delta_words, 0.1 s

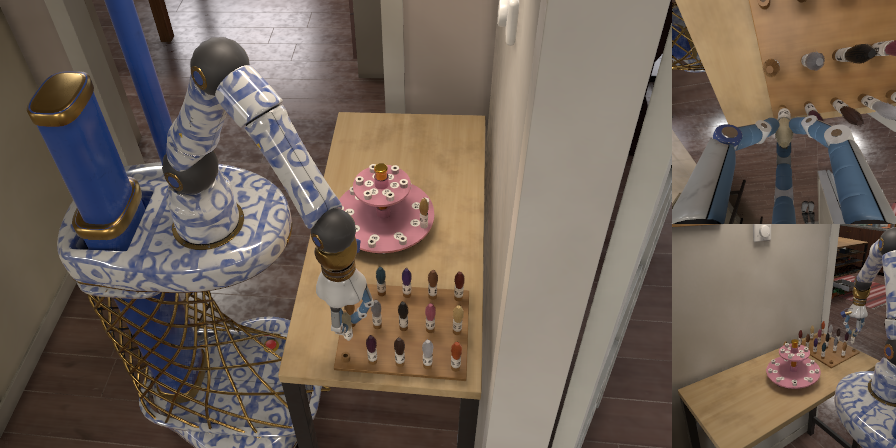R -78 1129 812, 1 100 0, 68 0 -73, 14, tips 0 -15 146, 13 7 146, -13 7 146. Base. Camera 2070, -6 73 68, 100 9 0

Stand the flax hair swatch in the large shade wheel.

R right 21 up 25 away 40 tipaway 0 close 14t500507497i491495495m510495495 B500500500
